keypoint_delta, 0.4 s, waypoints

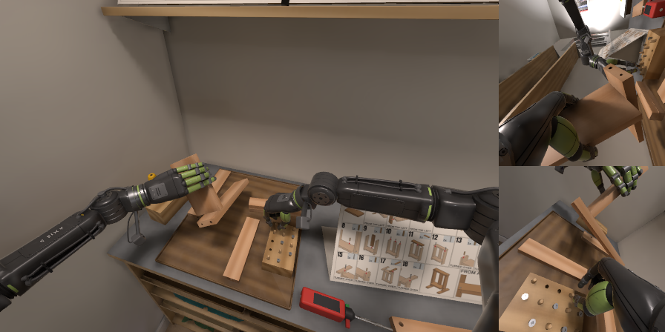R 81 539 387, 0 100 0, -89 0 46, 6, tips 15 32 124, 15 62 126, 6 44 75, -10 40 66, -22 39 60. L -153 404 443, 49 35 80, -81 52 27, 80, tips 15 -2 124, 21 -105 124, 4 -91 125, -12 -94 122, -28 -102 103. Base. Head -13 38. Camera 635, 0 61 79, 100 0 0

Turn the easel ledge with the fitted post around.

R500500500496500502504500498t500500500i500501500m500500499r500500500l500500500 L509501496491461514482521507t501446491i500523504m502515497r500508501l499506503 B500500500
